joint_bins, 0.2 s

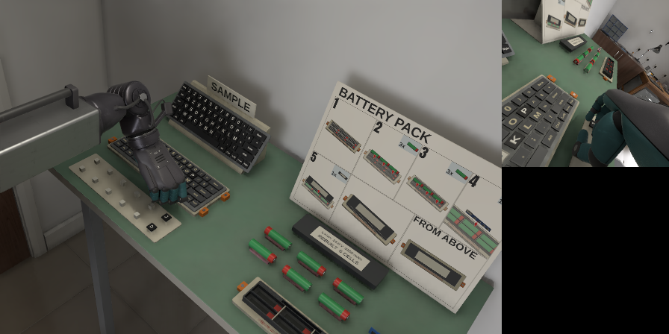R joints -5 85 185 -33 -89 100, 725 -38 20, 3 6 -100, -5 -100 -7, 5, tips 18 31 104, 18 65 105, 7 36 86, -8 31 78, -18 32 70. Torso joints 649. Base. Camera 216 -597 811, 61 42 -67, 66 -75 12

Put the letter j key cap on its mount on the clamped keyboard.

131 125 114 121 129 125 13 128 128 128 128 128 128 128 128 128 128 128 128 128 128 128 128 128 128 128
